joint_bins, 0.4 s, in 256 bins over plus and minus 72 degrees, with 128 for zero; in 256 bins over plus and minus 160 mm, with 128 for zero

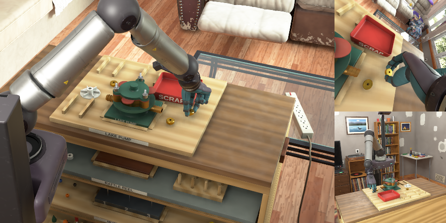R joints 60 51 14 87 18 16 -46, 494 -414 52, -8 5 -100, 91 -40 -10, 18, tips 15 31 124, 24 63 125, 6 65 125, -10 43 56, -22 42 51. Torso joints 786. Camera -941 -430 1107, 80 5 -60, 9 -100 3

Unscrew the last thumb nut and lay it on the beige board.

128 129 128 128 127 126 129 59 127 113 132 129 137 130 128 137 130 128 128 128 128 128 128 128
